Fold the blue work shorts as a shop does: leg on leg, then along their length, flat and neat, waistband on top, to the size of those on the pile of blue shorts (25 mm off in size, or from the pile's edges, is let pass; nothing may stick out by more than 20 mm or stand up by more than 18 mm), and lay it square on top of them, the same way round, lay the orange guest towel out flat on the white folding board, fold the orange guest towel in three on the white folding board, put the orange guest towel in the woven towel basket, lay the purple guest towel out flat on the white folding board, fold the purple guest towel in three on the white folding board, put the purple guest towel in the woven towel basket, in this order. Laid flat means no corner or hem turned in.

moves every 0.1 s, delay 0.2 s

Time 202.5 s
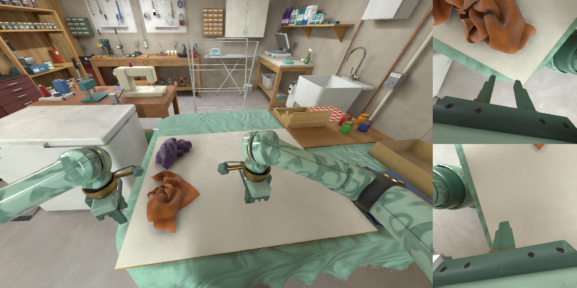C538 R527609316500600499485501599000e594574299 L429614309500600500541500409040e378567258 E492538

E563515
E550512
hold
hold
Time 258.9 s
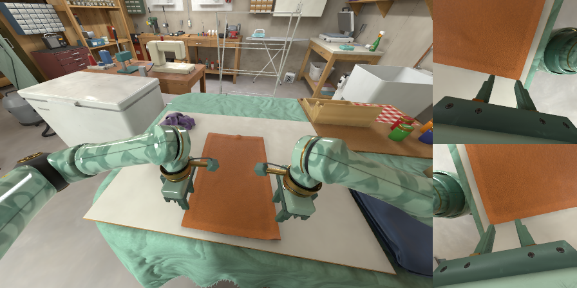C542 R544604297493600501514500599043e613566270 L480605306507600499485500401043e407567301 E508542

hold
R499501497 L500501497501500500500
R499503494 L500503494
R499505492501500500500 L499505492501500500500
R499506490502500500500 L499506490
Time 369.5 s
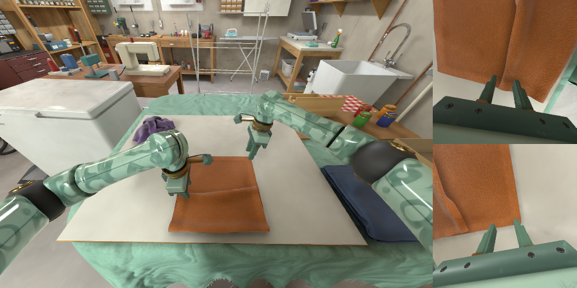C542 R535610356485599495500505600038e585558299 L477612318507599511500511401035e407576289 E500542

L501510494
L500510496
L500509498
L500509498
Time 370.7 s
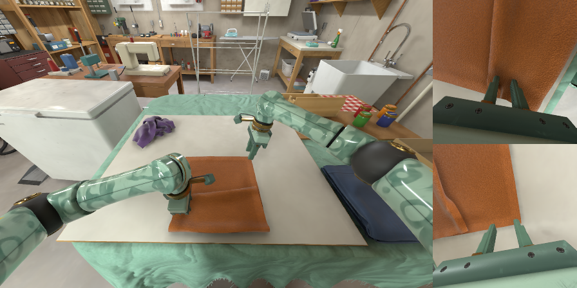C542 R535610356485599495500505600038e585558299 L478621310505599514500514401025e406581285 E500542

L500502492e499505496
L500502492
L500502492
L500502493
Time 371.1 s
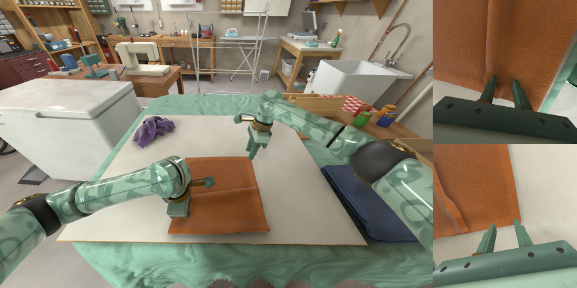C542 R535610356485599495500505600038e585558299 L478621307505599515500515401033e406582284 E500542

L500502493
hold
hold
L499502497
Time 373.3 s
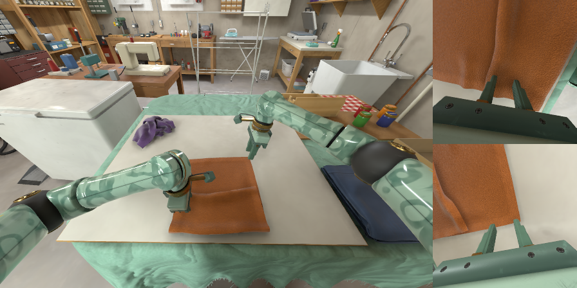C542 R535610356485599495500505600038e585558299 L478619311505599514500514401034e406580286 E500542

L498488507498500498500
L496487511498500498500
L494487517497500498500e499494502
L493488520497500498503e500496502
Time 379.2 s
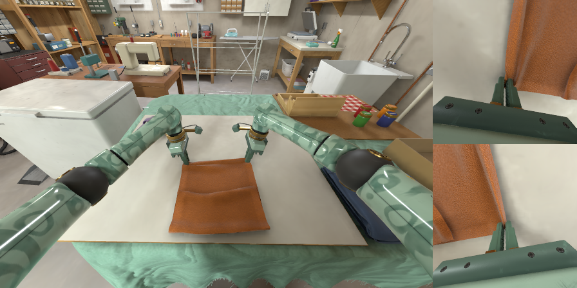C542 R535621359484599494500506600006e580563299 L470621356516599494500494400006e426573297 E500542

R501488497502500499500 L500488498502500500500
R501487496 L500487497
R501487495501500500500 L500486496502500500500
R501486495502500500500 L501486497
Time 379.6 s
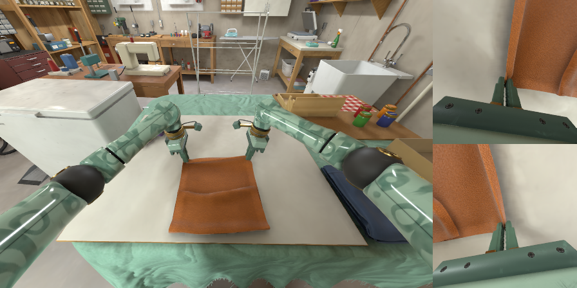C542 R535617358484599496500504600006e583561299 L470617356516599496500496400006e424572297 E500542

R501485494502500500500 L501486496502500501500
R501486493502500500500 L501486494502501501500
R502486491502500500500 L500486492502501500500
R501486489503500500500 L500486491503500500500
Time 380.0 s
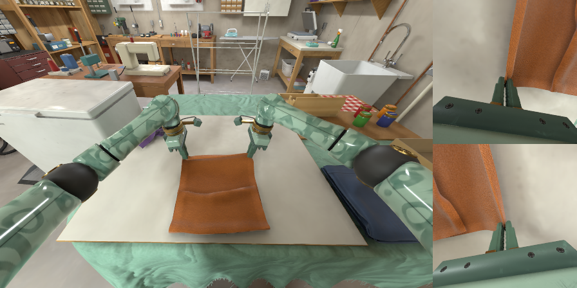C542 R536611356485599499500501600006e587559298 L470610355516599499500499400006e421570297 E500542

R501485486503500500500 L500485487503500500500
R501484482503500500500 L500484483503500500500
R500484479503500500500 L500484479503500500500
R500485476503500500500 L500485476503500500500
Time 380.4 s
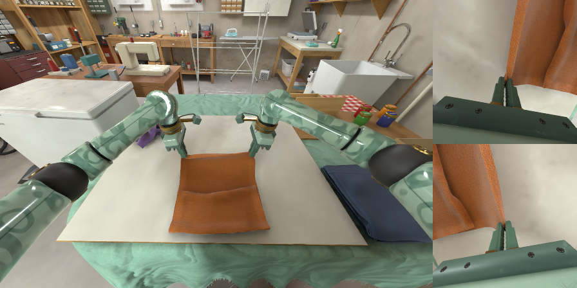C542 R536604351485599503500497600006e593557296 L471604350516599503500504400006e416569296 E500542

R500486474503500500500 L499487473503500500495
R500488472503500500500 L499488471503500500500
R500491472504499500500 L500491471504500500500e485500492
R500494472504499500500 L500495472504500500500
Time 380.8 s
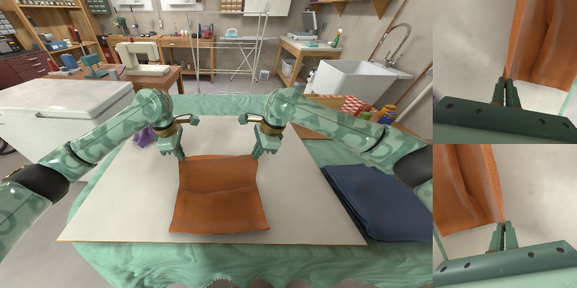C542 R536598341485598509501491600006e601554293 L470597340516598509500509400004e408567293 E500542

R500498472504500500500 L500499473503500500500
R500502473504500500500 L500502473504500500500
R500506474504500499500 L500506473505500501500
R501509473504500499500 L500508474504500501500
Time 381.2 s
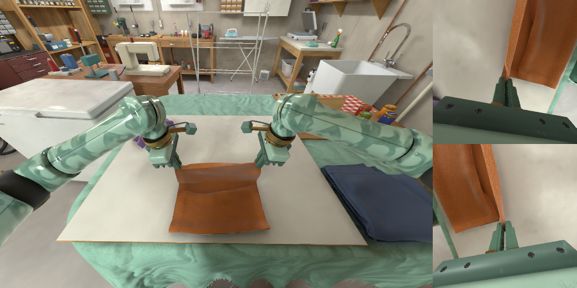C542 R536595329485598516500484599006e608552288 L470595328516598515500515401004e401567289 E500542

R501510474504500500500 L500510475504500501500
R500511476504500500500 L501511476504500501500e495512490
R500511478504500499500 L500511478504500501500
R500511480504500499500 L499511480504500501500
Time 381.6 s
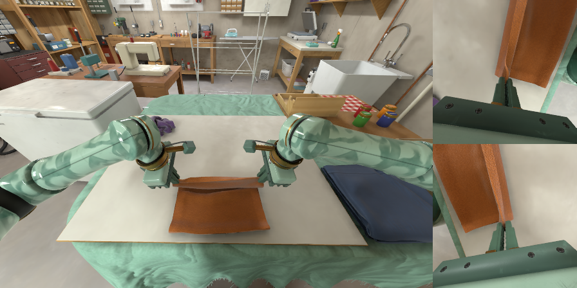C542 R536599318485596523500477597006e613554284 L470598317515596522500523403004e396569285 E500542

R500512482503500499500 L500512483503500501500
R500513484502500499500 L500512485503500500500
R500513487502500499500 L500513486502500501500
R500513488 L500513488502500501500
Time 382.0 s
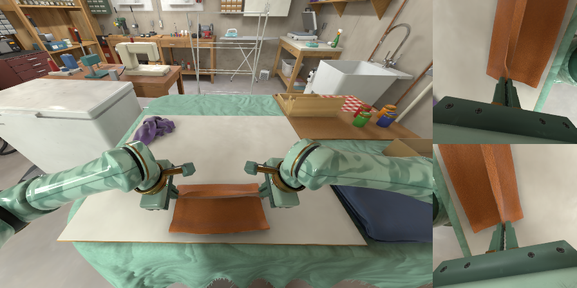C542 R536604309486595528500471596006e614558281 L470604308514595528500528404004e395574282 E500542

R501512489501501499500 L500512489502500501500
R501511490502501499500 L499511490
R500510491 L499510491
R500509491 L500509491
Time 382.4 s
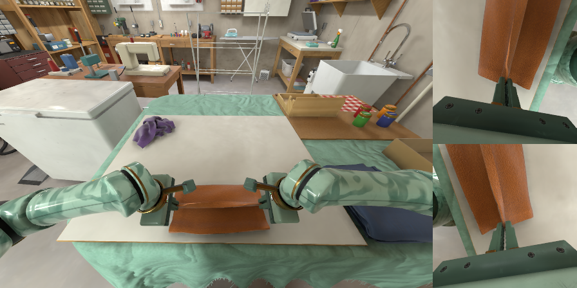C542 R536610303488594531500469595006e614562280 L470610302513594531500531405004e394578278 E500542

R500508492499500499500 L500508492500500501500
R500508492498500499500 L500507493499499501500
R500507493498500499500 L500507493498499501500
R500506493498500499500 L500506493498500501500
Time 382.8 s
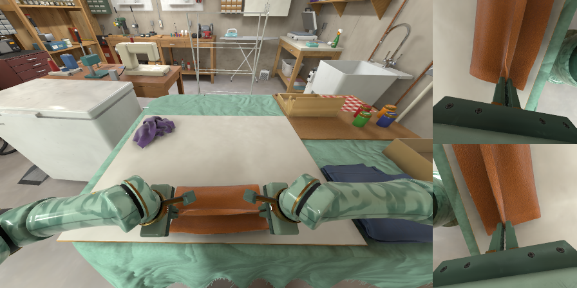C542 R536614300489594531500468595006e614565279 L470614299512594531500531405004e394581276 E500542

R500505494498500500500 L500505494498500501500
R500505495498500500500 L500505495
R501503497 L500503497
hold
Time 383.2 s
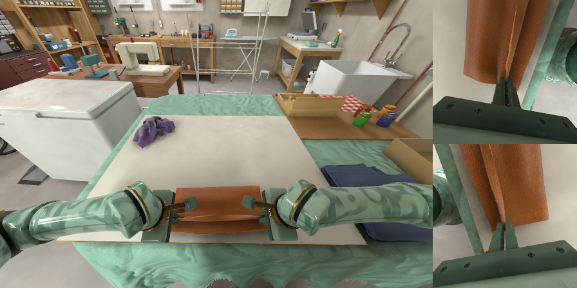C542 R536617297489595529500471596006e614566279 L470617296511595528500529404004e395582275 E500542

hold
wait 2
L499500500
hold
hold
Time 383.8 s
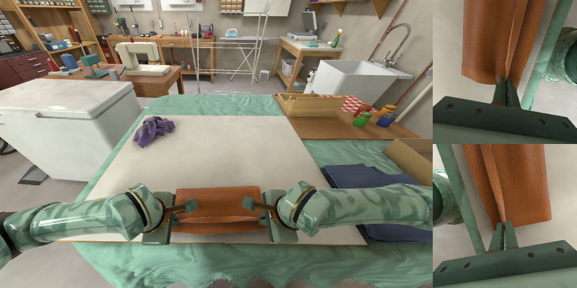C542 R536618296489596528500472596006e614567278 L470618295511596528500528404004e395583275 E500542

hold
R500500499500500500503 L500500500499500500510
R500499499499500500509 L500499500499500500511
R500499499 L500499499
R500499499499500500507 L500499498499500500507
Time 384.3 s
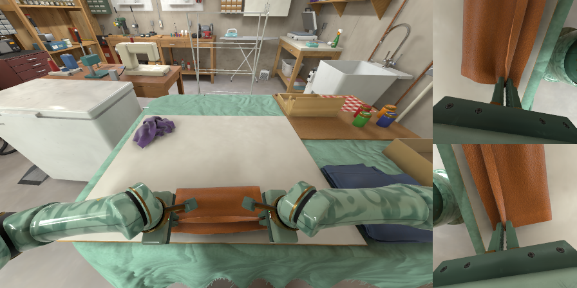C542 R536618296489596527500473596015e614567278 L470618296511596527500527404015e394583274 E500542

R500499498
R500499498 L500499499
R500499497498500499500 L500499497498500500500
R500499495496500499500 L500499494496500500500
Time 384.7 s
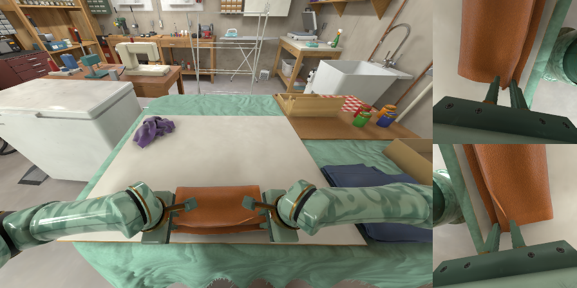C542 R536618296489596526500474597022e614566278 L470618295511596526500526403022e394582275 E500542

R500499492495500500500 L500498492495500500500
R500498491495500500500 L500498491495500500500
R500497490496500500500 L500498490496500500500e501500502
R500497490496500500500 L500497491496500500500e501500502
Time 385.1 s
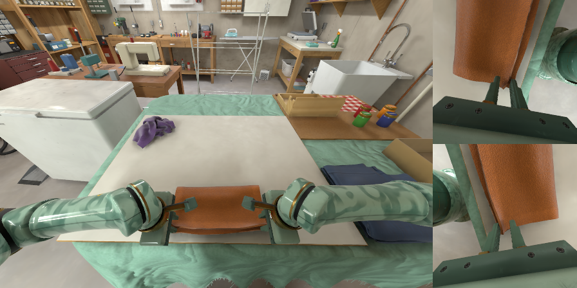C542 R536618293490597520500480598022e614566279 L470617292511597520500520402022e394581276 E500542

R500497492495500500500 L500497492495500500500
R500497495495500500506 L500496494495500500506
R500496497496500500500 L500496497496500500500
R500494498498500500505 L500494499498500501505
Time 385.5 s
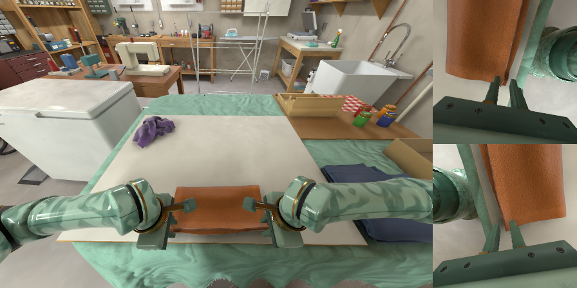C542 R536616289490599514500486599022e614564280 L470616289511599513500513401022e394580277 E500542

R500492499498500499500 L500493499498500501500
R500491499498500499506 L500491499498500501506
R500490499498500499500 L500489500498500500500
R500488499498500500505 L500488500498500500505
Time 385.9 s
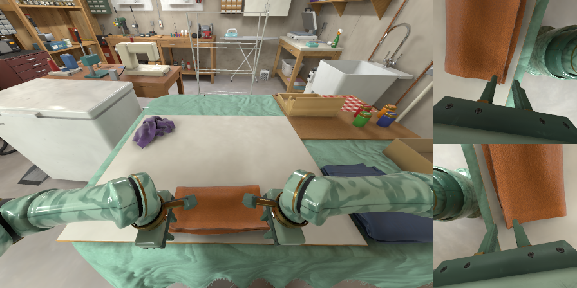C542 R536613289491599510500490600039e613562281 L470613288510599510500510400039e395577279 E500542

R500487500497500500500 L500487500497500501500
R500487501498500499503 L501487500498500501503
R497491502499500500500 L503491502499500500500
R494495503500500501506 L505495503500500499506
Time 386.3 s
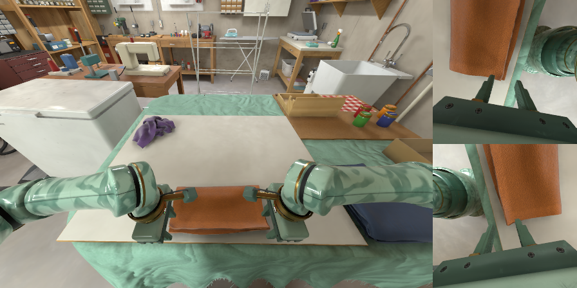C542 R536608289491599506500494600047e613558283 L470608288509599506500506400047e395572283 E500542

R492495505501500502500 L509495505502500497500
R489494506502500503506 L512494506502500497506
R487494506503500503500 L514494507502500497500
R488494507503500503503 L514494507503501497503e510505504
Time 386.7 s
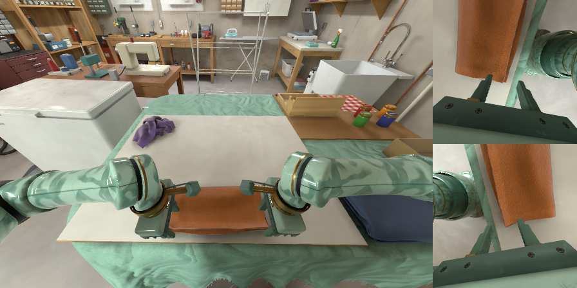C542 R533605291489599507500493600059e611555285 L473605290511599507500507400059e397570285 E500542

R490495506502500503500 L510495505502501497500
R493496503 L507496503501500498500
hold
hold
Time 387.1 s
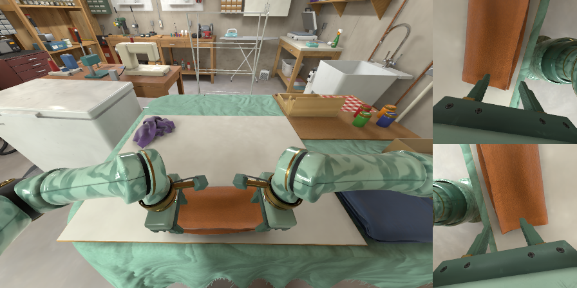C542 R528604294485598510500490599062e608556287 L478603293515598510500510400062e401572288 E500542

hold
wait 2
R499502500 L501502500500500501500
R497504500 L502504500
R497506500501500500500e495509501 L503506501501500502500
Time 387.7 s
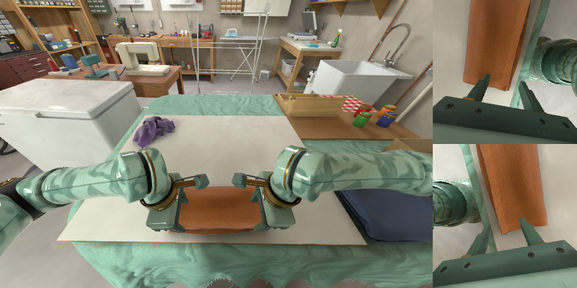C542 R528603294485598510500490599062e608555288 L479603293516598510500510401062e402571288 E500542

R496508500501500499503 L504508501501500503503
R496510500 L505510501501499504500
R496512501501500498500 L505512501500499505500
R495515500501500498500 L504515500500500505500
